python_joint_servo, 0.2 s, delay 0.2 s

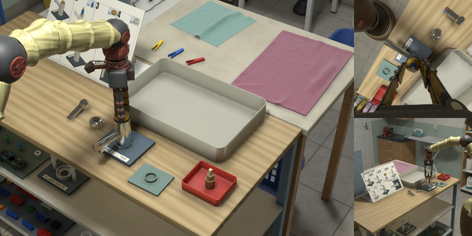R joints -15 12 20 84 0 64 55, 603 149 146, 0 0 -100, 65 76 0, 42. Torso joints 74. Camera -201 -964 1299, 51 55 -66, 73 -69 -1
arm.servo_j([-0.254, 0.202, 0.354, 1.473, 0.001, 1.112, 0.967])
arm.gripper.move(0.042)
torso.move(0.074)

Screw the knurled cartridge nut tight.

arm.servo_j([-0.253, 0.200, 0.355, 1.475, 0.006, 1.109, 0.970])
arm.gripper.move(0.054)
